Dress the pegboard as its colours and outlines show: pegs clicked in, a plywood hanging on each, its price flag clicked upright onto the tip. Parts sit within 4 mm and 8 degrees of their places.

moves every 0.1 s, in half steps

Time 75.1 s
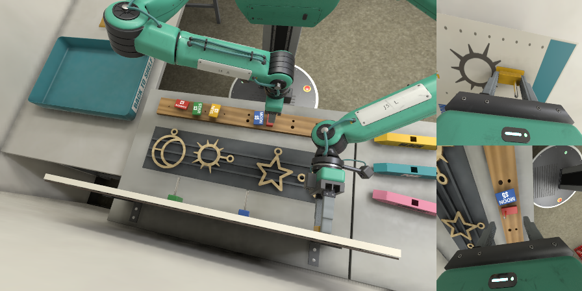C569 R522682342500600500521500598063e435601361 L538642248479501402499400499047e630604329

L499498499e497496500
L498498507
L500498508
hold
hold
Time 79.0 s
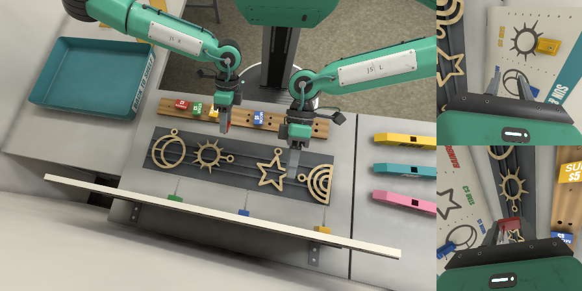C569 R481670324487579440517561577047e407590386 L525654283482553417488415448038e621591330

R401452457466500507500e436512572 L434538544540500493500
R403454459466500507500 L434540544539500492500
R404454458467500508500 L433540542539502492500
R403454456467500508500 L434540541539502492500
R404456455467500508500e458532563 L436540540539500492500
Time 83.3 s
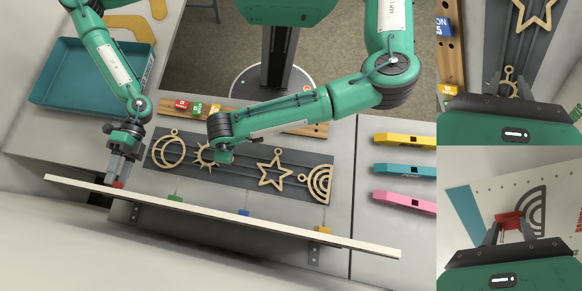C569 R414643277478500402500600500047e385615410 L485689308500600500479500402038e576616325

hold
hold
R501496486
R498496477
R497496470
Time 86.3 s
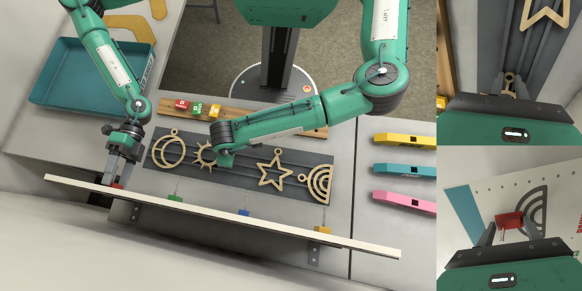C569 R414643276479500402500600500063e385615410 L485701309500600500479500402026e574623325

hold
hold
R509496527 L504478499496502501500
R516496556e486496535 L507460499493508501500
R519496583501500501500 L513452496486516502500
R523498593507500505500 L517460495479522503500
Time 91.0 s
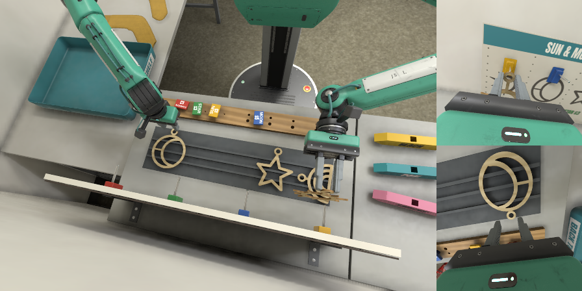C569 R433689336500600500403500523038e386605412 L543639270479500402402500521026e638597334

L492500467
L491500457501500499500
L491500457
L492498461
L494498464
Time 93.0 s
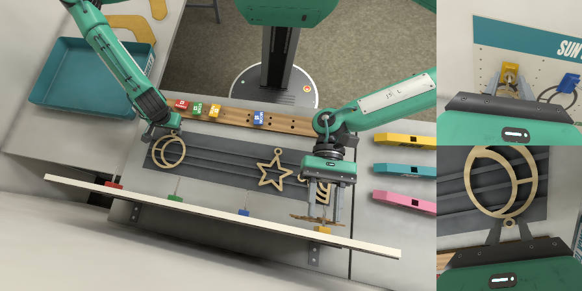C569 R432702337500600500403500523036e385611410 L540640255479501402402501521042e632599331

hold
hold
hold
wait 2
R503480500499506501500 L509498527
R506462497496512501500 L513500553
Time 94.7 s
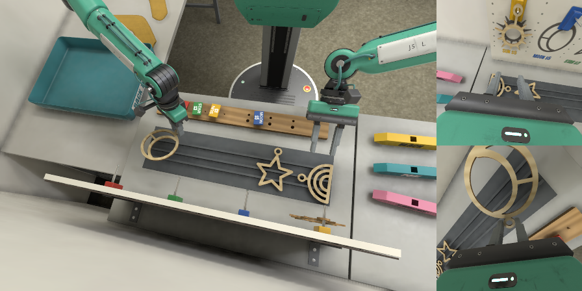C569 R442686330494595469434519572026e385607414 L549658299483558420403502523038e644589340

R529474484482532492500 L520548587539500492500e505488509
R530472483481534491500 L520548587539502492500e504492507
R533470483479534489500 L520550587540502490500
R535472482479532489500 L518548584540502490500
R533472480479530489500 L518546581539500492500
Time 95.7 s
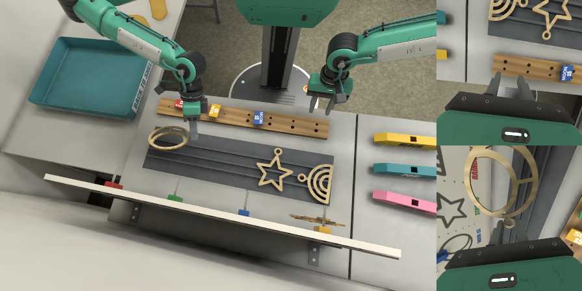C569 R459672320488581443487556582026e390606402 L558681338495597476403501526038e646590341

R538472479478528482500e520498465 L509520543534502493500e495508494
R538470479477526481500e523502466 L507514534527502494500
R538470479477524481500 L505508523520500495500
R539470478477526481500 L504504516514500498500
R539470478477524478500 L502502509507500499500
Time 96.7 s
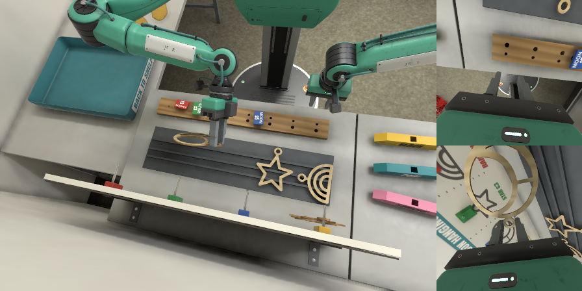C569 R480657306483557419547576544026e402610383 L560685346500600500404500527038e645592339

R535472479476518476500
R538474479474518475500
R535476479476516473500
R532474479476516473500
R531474480476514473500
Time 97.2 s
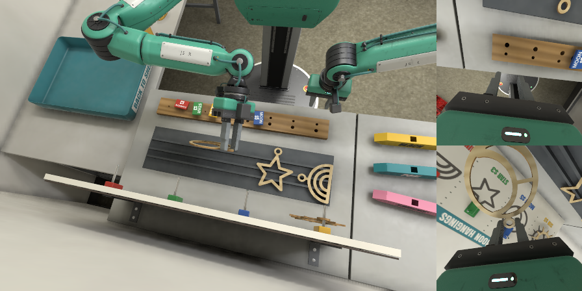C569 R489650300481542411570569517026e410615375 L560685346500600500404500527038e645592339

R531476480477514472500e530520473
R528476480476512471500
R528478480474510472500
R526480481474510472500
R523480481476510471500
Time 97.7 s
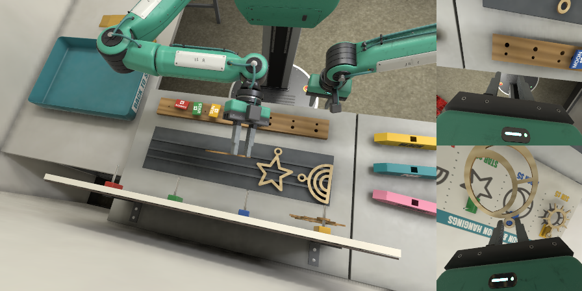C569 R496645294480527406587549495026e417622368 L560685346500600500404500527038e645592339

R522480483476508471500e522526483
R519482482476508471500
R518482484474506469500
R516484485474504469500
R513486485474504472500
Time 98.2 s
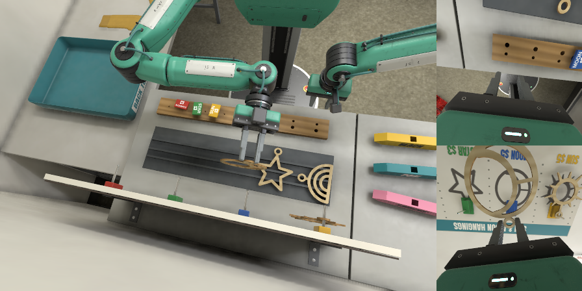C569 R502641288479511403596520482026e422631365 L560685346500600500404500527038e645592339

R512486484474502472500e517528492
R507488478479502474500
R504490472484500479500
R497492467489500488500
R494494467
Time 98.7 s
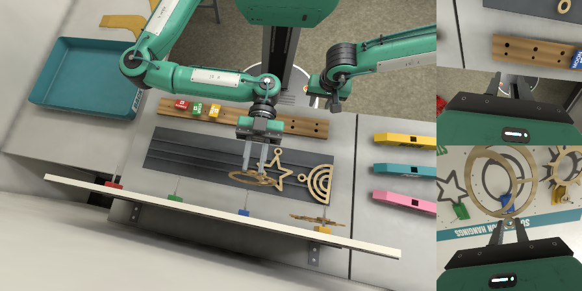C569 R503639281479500402598500479026e426637363 L560685346500600500404500527038e645592339

R494498481
R496498496
hold
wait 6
R497498503 L497500503
hold
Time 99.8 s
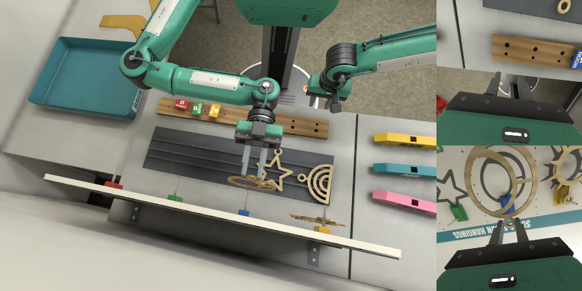C569 R502639279479500402598500479026e426637363 L560685346500600500404500527038e645592339

hold
R498498504
hold
R499500501e501496499
R492502485501500501500e501494499
R487504468e501498499
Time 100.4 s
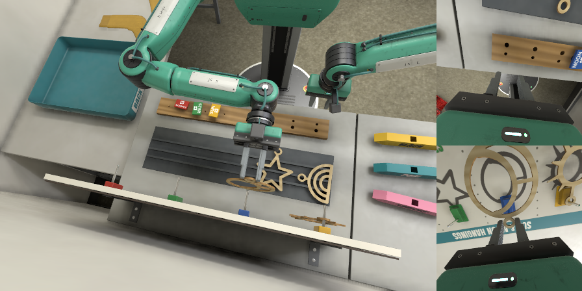C569 R501639276479500402598501479026e426636363 L560685346500600500404500527038e645592339

R485504460e501498499
R489502458501500499500
R490498460
R492498464
R493500474
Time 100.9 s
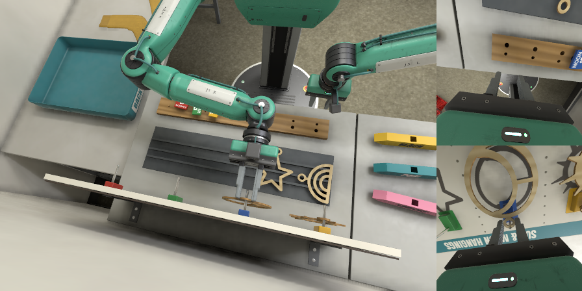C569 R498640266478501402598500478026e427636362 L560685346500600500404500527038e645592339

R496504487
R497504497
hold
hold
R500498503500500500516
hold
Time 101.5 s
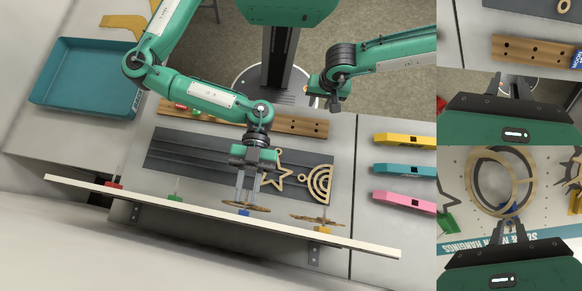C569 R498641264479501402598500479027e428637362 L560685346500600500404500527038e645592339

hold
hold
R502498517e496494501
R507498540
R513500556503500503500
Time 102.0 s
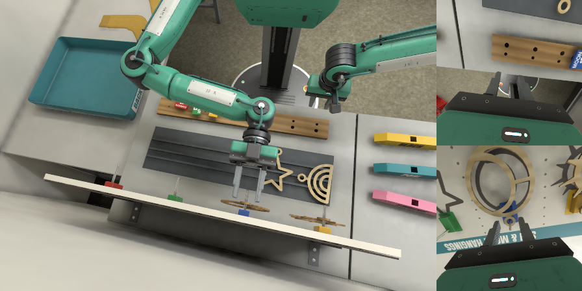C569 R499641267479501402598501479042e427636363 L560685346500600500404500527038e645592339

R516502562512500508500
R519508553521498514500e499478499
R518512535528498518500
R517514522532498520496
R519516518533496518500
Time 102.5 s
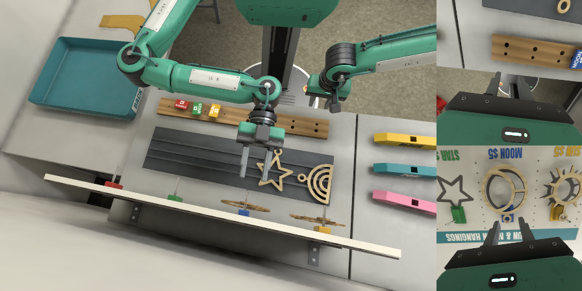C569 R503644279479518404597517482042e427632362 L560685346500600500404500527038e645592339

R523518517533494518500
R525520515532492520500
R526520514532492520500
R528522515533490518500
R529522514532488517500e525478488 Le499500499
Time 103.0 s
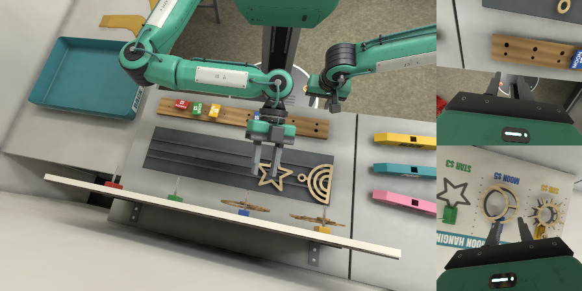C569 R511650282481542411593538498038e432626359 L560685346500600500404500527038e645592339

R529524511530488516500e526478487 Le499500499
R532526511530486516500
R532526511533486516500
R534526510532484514500
R534528510531482513500
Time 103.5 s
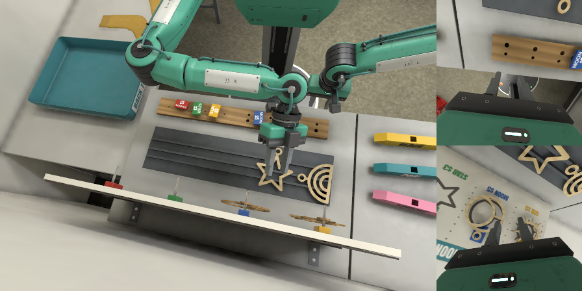C569 R519657285484564425585548522038e440622356 L560685346500600500404500527038e645592339

R534528510531482513500 L497498503
R532528508531482513500
R532528508529480511500
R532530508531478510500
R531530507531478510500
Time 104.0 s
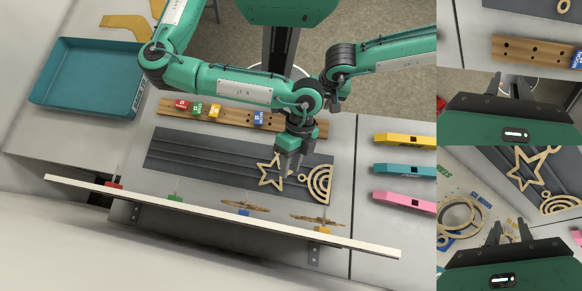C569 R528665286488581443573546550038e448622353 L560685346500600500404500527038e644592339

R531530507529478508500
R528528507528478507500
R528528507528476507500
R528528507528474504500
R525528507528476501500
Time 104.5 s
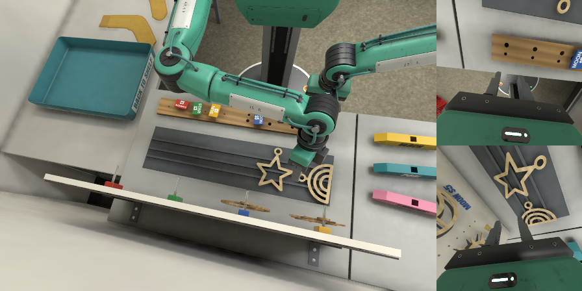C569 R537673288492593464556534576038e458625350 L560685346500600500404500527038e644592339

R521526508528476501500
R520526507528474501500
R517524506527474500500
R515524508526474498500
R512524508524476497500e537514496
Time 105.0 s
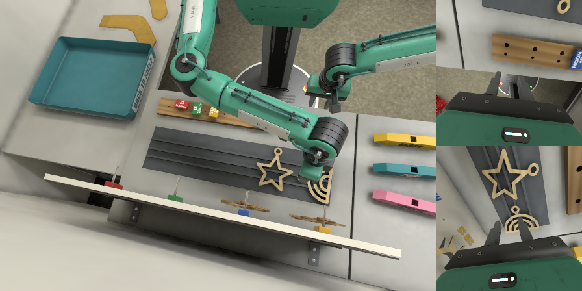C569 R542681289498599489536511593038e467630349 L560685346500600500404500527038e644592339

R511528506521478497500e536512497
R505532506514484498500
R501534504
R497524503
R497510503500500500500
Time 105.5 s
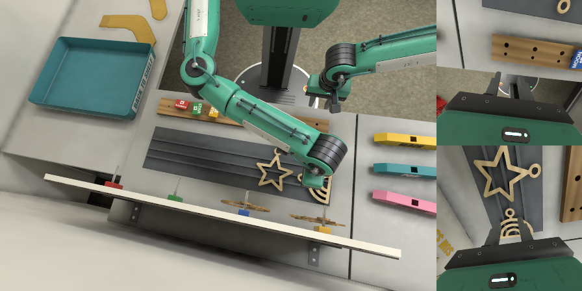C569 R544689289500600500525500597038e472634349 L560685346500600500404500527038e644592339

hold
R500498503
hold
hold
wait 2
R497516506
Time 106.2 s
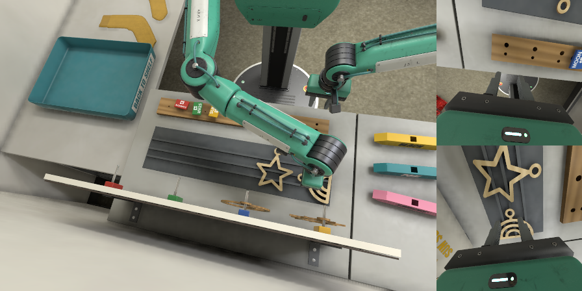C569 R544689289500600500525500597038e472634349 L560685346500600500404500527038e644592339

R495536507
R495546507
R496544504
R497538503
R499528501
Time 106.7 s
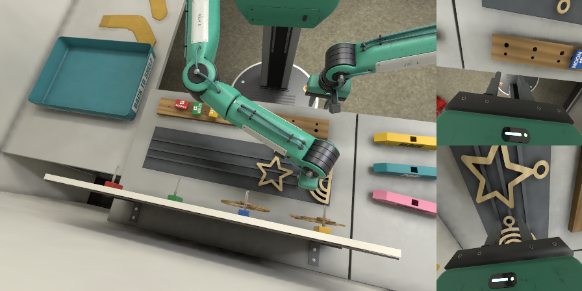C569 R543700290500600500525500597038e471640350 L560685346500600500404500527038e644592339

R500514503
hold
R497498503
R497498503500500500462
hold
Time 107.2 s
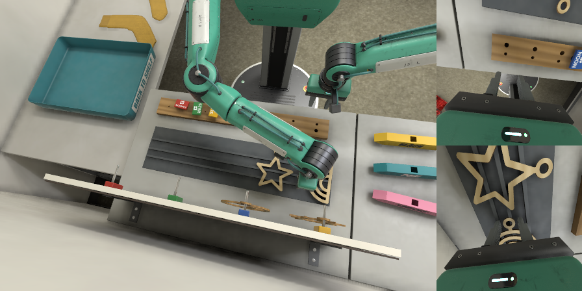C569 R543702290500600500525500597028e472641350 L560685346500600500404500527038e644592339

hold
hold
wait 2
R494478503497498500500
R489458502493492501500
R477452505484484504500e463468498
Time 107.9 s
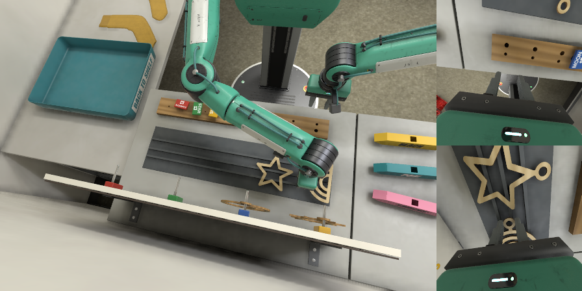C569 R542698290499600498523502597026e469639350 L560685346500600500404500527038e644592339

R469460507478478506500
R457464507477474507500
R452464506476474509500
R443464509475474512500
R439462510477474513500
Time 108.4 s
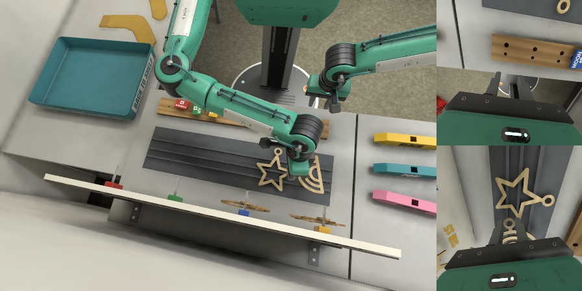C569 R531689291495597475499525597026e453631352 L560685346500600500404500527038e644592339

R433462513477474513500
R426460514475474514500e424464524 L497498500
R419458515475476517500e422458531 L482494486
R416456515478476517500 L465490467
R410458517479476519500 L446486449
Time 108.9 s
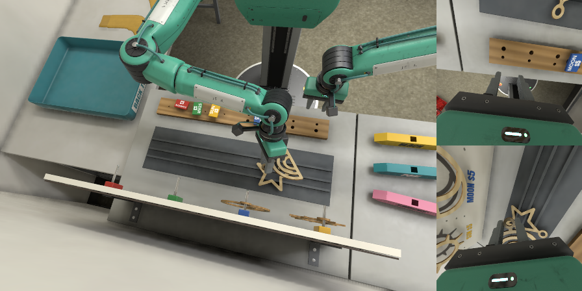C569 R511678295490588453472543586026e432621359 L556684343500600500404500527038e641592338

R409458516478478520500 L432482435e436494472
R407458517476478522500 L425484427e429498470
R406456518476478522500 L423488424e428504471
R404458520478480523500 L424496426500500500500e423512473
R402456517479482525500 L424502426e425518474
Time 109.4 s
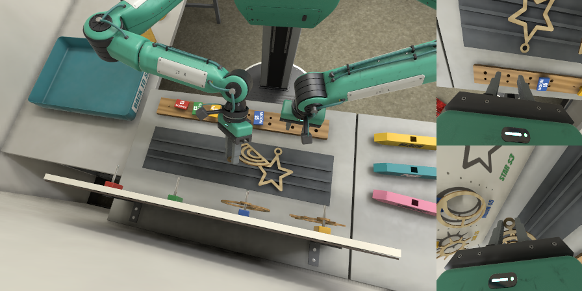C569 R486667299486573433447551567026e410614375 L537681323500600500404500527038e623592330

R404458517479482525500 L438518438e435528476
R406458516478482526500 L455530454e449532479
R406458516477484529500 L477536475e468528486
R409460516479486527500 L495534494e483524491
R413460515479486527500 L501520501e496514496
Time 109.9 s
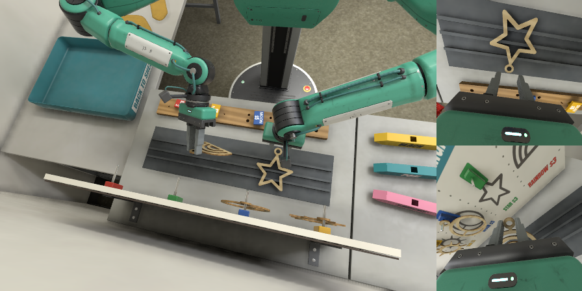C569 R463658302483556419427548549026e392611397 L526688312500600500404500527038e612598326

R414462513479486530500 L503508503
R417464511479488530500
R419464509479490530500
R426466508479492530500
R433468507479492530500
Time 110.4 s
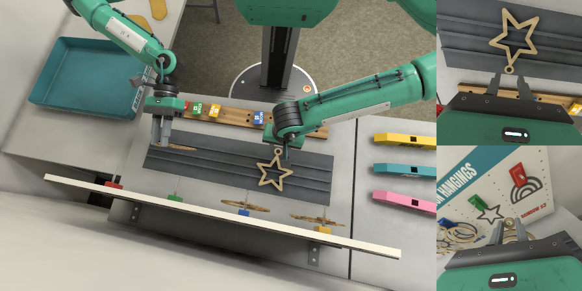C569 R438648305480533408410531530026e382614418 L526690313500600500404500527038e612599326

R438472503479492533500e484512553
R443474500479494533500
R452474498479496533500
R459478494480498532500
R465482486483498526500
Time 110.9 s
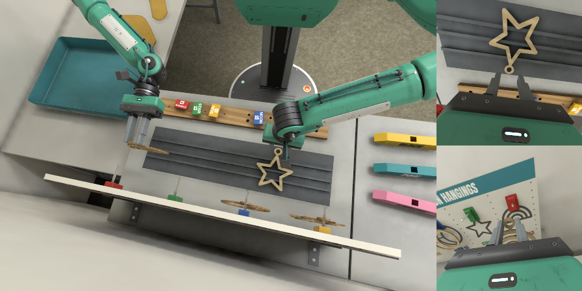C569 R423641304479508403403508522026e379618430 L527690313500600500404500527038e612599326

R473484476486500521500
R483490470491500511500
R493494469
R499496482
R502498496
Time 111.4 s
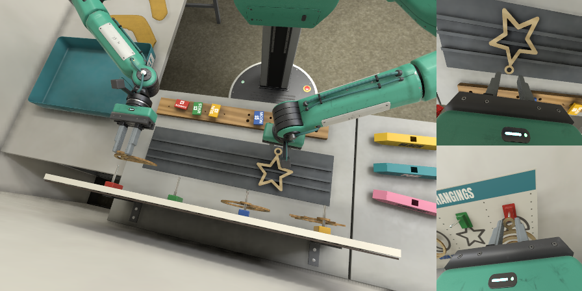C569 R418640297479500402402500521026e379619427 L527690312500600500404500527038e612599326

hold
hold
hold
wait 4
R506496500 L504498502
hold
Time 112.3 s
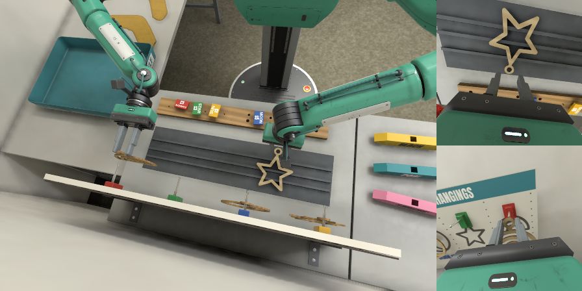C569 R419640297479500402402500521026e379619426 L527690313500600500404500527038e612599326

hold
L504498502
hold
R503498500
R499498484
R493498466500498503500
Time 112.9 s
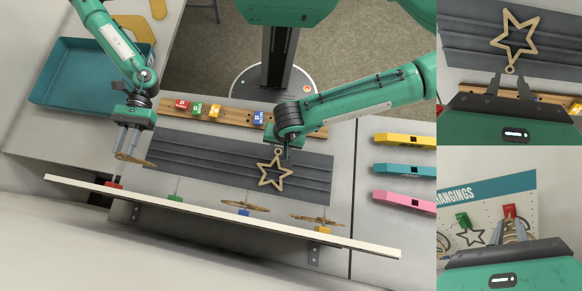C569 R418640296479500402402500521026e380619425 L527690313500600500404500527038e612599326

R492498456
R491498457e512492462
R493496460 L501498501
R494496464
R497502473
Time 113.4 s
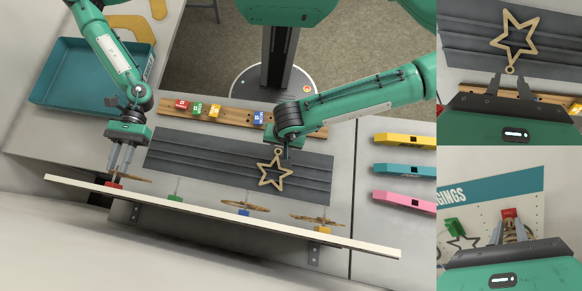C569 R416640284480500402402499520026e382617417 L527690312500600500404500527038e612599326

R499504484
hold
hold
hold
hold
R503498500500500500516 L503516503
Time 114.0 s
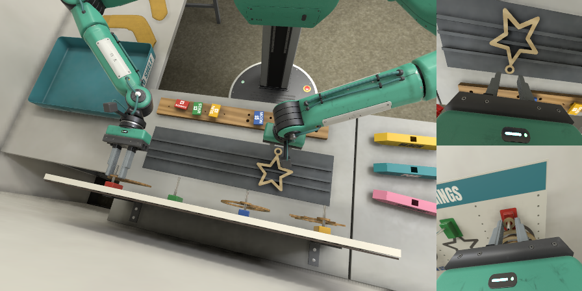C569 R415641282480500402402499520026e383618415 L527690313500600500404500527038e612599326

L503534503
L500542503
L500542503
L503534503
L504526502e492514497
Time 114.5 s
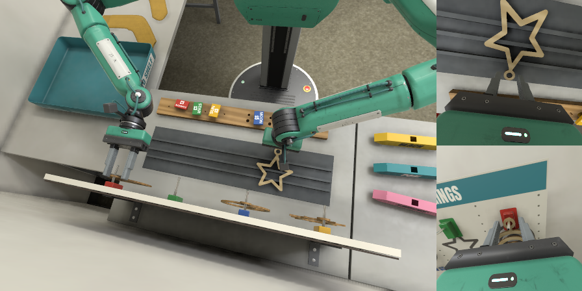C569 R415641281480500402402499520042e383618415 L527700313500600500404500527038e610605324

R503496503 L503514500
hold
L501498501
L501498501501500501462
hold
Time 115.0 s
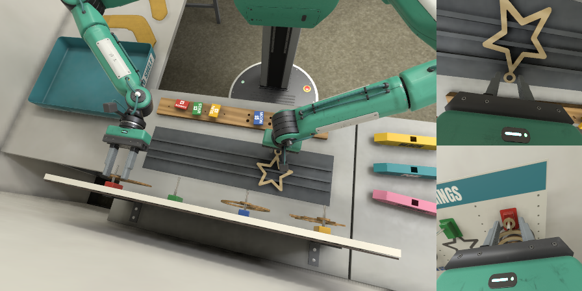C569 R415641282480500402402499520042e383618415 L527702313500600500404500527034e610605324

hold
hold
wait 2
R507496526 L501480501497496500500
R512498551501500499500 L499462501493490501500
R515500567506500492500e488492541 L494458500490480504500
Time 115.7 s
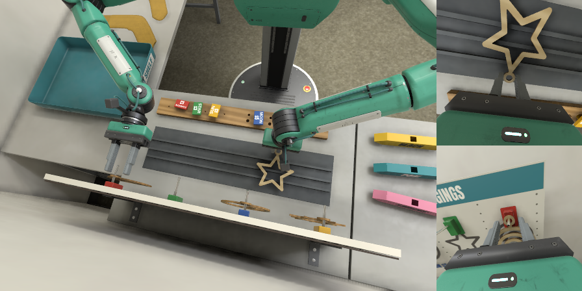C569 R416641286480501402402500520042e381618419 L526698312499600498403500524026e610603325

R517502569509500483500 L493468501487472504500
R516508556515502475500 L492476497486468505500e488474505
R514512542518504470508 L489478497484466506500e487472507
R514512536520504468500 L487478495484466509500e487474507
R514514539520504468500 L486478497484466509500
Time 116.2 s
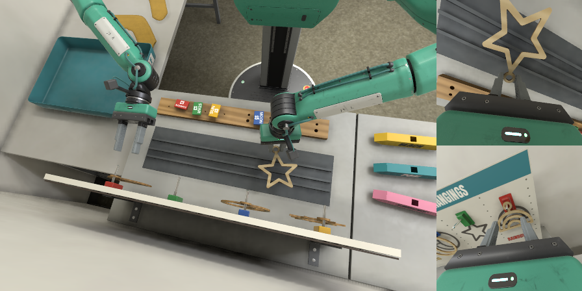C569 R420644300480519404405519524050e379616429 L523691312496599485400496495026e608595327

R517514542520506468500 L485474498485466511500
R516516545520508468500 L482474498485466511500
R515516543520510468500 L480474496485466514500
R516518545520510468500 L480476496485468514500
R518518546521512470500 L480474496485468514500
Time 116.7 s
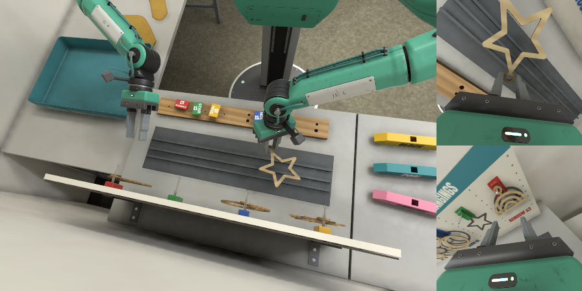C569 R423648310481539410415539535050e378615435 L518686311493595471406484469026e605590328

R516520547520512471500 L479472498487468515500e476482506
R518520549521512473500 L476472498486468518500
R518520549521516473500 L475474496486468518500
R520522549521516473500 L475472496486468518500
R519524550521518473500 L475472496486468521500
